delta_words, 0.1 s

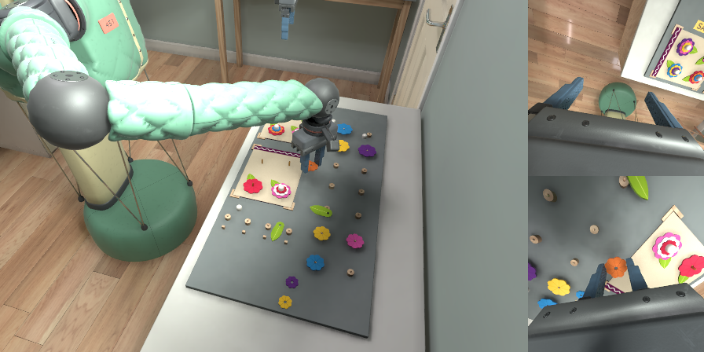R 129 678 694, 1 100 -1, -83 0 -56, 36. L 82 531 1193, 0 100 0, -21 0 -98, 110. Camera 739, 0 72 69, 100 0 0

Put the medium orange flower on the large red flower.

R left 53 near 7 tipaway 1 cw 1 close 1 L right 0
